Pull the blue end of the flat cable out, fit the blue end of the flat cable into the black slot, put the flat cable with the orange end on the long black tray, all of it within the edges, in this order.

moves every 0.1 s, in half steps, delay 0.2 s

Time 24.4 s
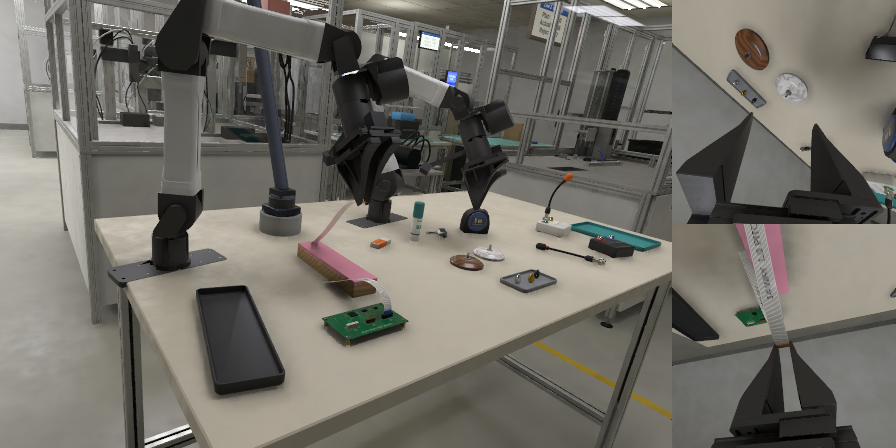C518 R514540427529584454580505560015 L591557494527582450537539584075

R445428476498506490500
R436456448498508496500
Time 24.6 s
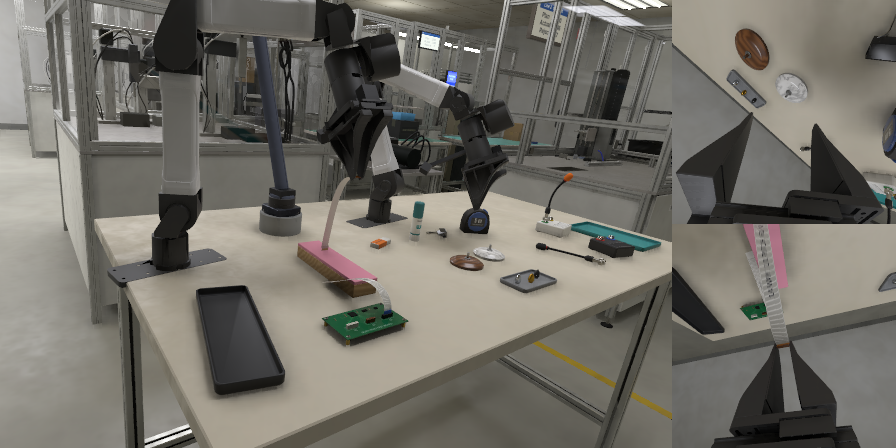C518 R510530430532583454581502559015 L591557494527582450537539584075

R428478422498510504500
R423494409498512508500
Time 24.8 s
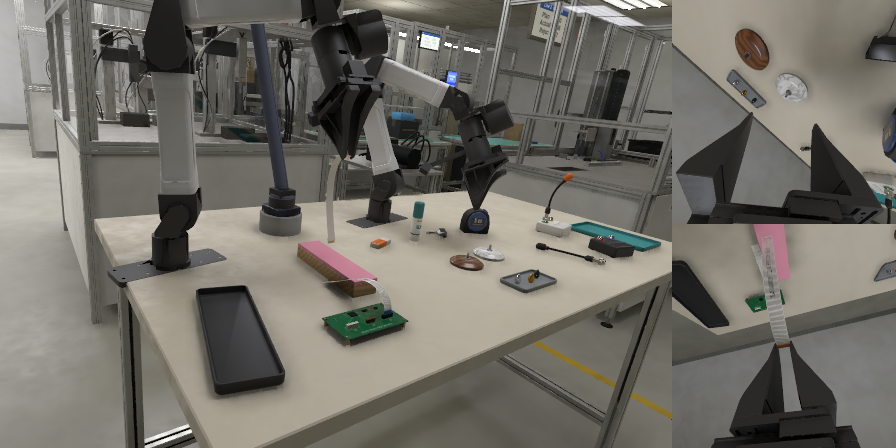C518 R504524427533582453582500557015 L591557494527582450537539584075

R421500405500512510500
R421500407502512506500
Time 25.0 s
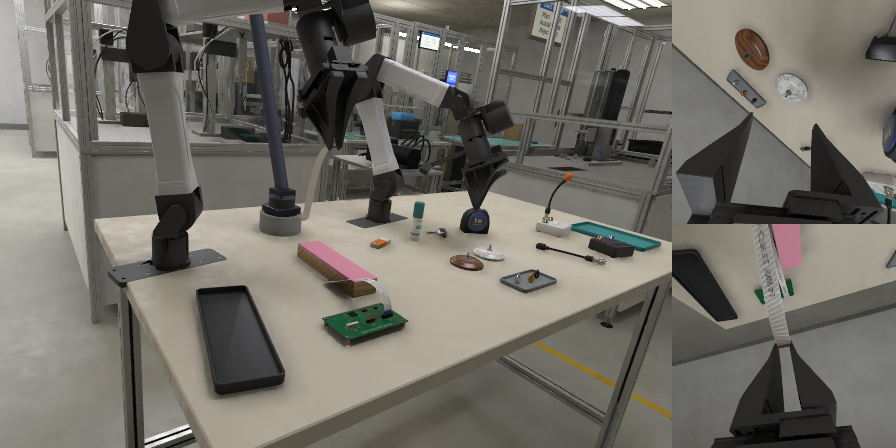C518 R498522418530582451584502554015 L590557494527582450537539584075

R425500408500510502500
R427502410500510500500
